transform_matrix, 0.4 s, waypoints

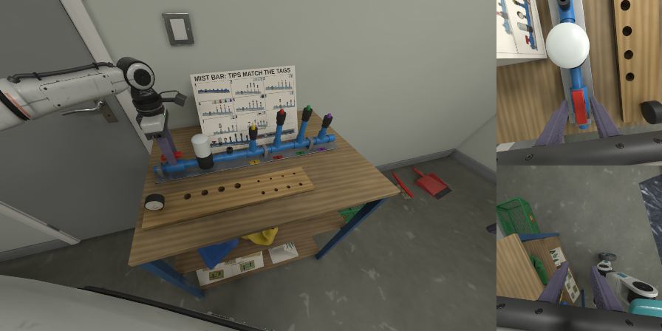R 320 -384 193, 1 0 -100, -100 7 -1, 45. L 509 353 83, 0 0 -100, -90 -44 0, 45. Base. Head 11 46. Camera 149 16 471, 68 13 -72, 19 -98 0
right matrix: -0.073 -0.997 0.005 0.320 -0.997 0.073 0.000 -0.384 0.000 -0.005 -1.000 0.193; gripper: 0.045
left matrix: 0.442 -0.897 0.000 0.509 -0.897 -0.442 0.000 0.353 0.000 0.000 -1.000 0.083; gripper: 0.045
base: 0.000 0.000 0.000
head: 0.196 0.806

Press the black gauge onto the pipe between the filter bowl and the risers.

left matrix: 0.442 -0.897 0.000 0.497 -0.897 -0.442 0.000 0.351 0.000 0.000 -1.000 0.113
